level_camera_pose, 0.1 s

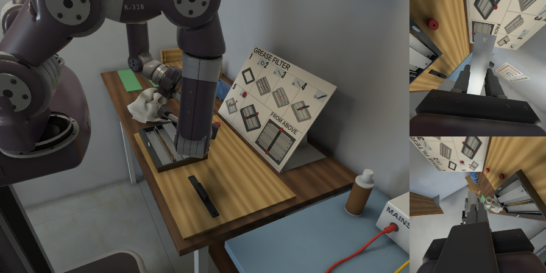R -4 420 702, 8 34 94, -28 91 -30, 5. L -24 427 837, 82 39 -42, 49 -86 14, 35. Base. Camera 613, 0 56 83, 100 0 0
R499605426508534594472591470005 L494607459582539458549414514035 B500500500

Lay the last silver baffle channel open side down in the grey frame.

R503609421530559575456578456008 L489612463572568489569431522026
